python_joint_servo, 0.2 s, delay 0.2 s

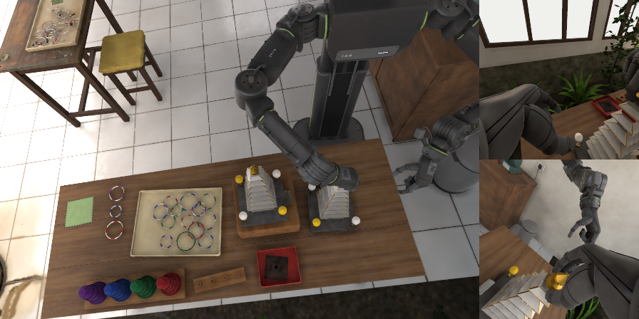R joints 96 38 -99 78 128 -67 -64, 553 -121 1127, 0 -1 -100, -10 100 -1, 25, tips 13 21 104, 20 58 105, 5 59 105, -8 34 56, -18 33 49. L joints 67 45 -72 110 50 -49 85, 558 44 1114, 2 -64 -77, -100 -3 0, 28, tips 12 -11 104, 12 -67 105, 5 -36 62, -8 -34 55, -18 -33 50. Torso joints 845. Base. Camera 892 -303 2073, -41 -13 -90, -1 99 -14
right.servo_j([1.667, 0.663, -1.724, 1.363, 2.232, -1.169, -1.119])
right.gripper.move(0.025)
right.move_thumb(0.013, 0.021, 0.104)
right.move_index(0.020, 0.058, 0.105)
right.move_middle(0.005, 0.059, 0.105)
right.move_ring(-0.008, 0.034, 0.056)
right.move_little(-0.018, 0.033, 0.049)
left.servo_j([1.162, 0.781, -1.259, 1.922, 0.878, -0.854, 1.489])
left.gripper.move(0.028)
left.move_thumb(0.012, -0.011, 0.104)
left.move_index(0.012, -0.067, 0.105)
left.move_middle(0.005, -0.036, 0.062)
left.move_ring(-0.008, -0.034, 0.055)
left.move_little(-0.018, -0.033, 0.050)
torso.move(0.845)
base.move(0.000, 0.000, 0.000)

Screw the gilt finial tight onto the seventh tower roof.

right.servo_j([1.742, 0.498, -1.899, 1.126, 2.464, -1.409, -1.621])
right.gripper.move(0.006)
right.move_thumb(0.014, 0.029, 0.102)
right.move_index(0.019, 0.054, 0.104)
right.move_middle(0.005, 0.055, 0.104)
right.move_ring(-0.008, 0.034, 0.054)
right.move_little(-0.018, 0.033, 0.048)
left.servo_j([1.183, 0.788, -1.287, 1.924, 0.879, -0.840, 1.504])
left.move_index(0.013, -0.068, 0.105)
left.move_middle(0.005, -0.037, 0.061)
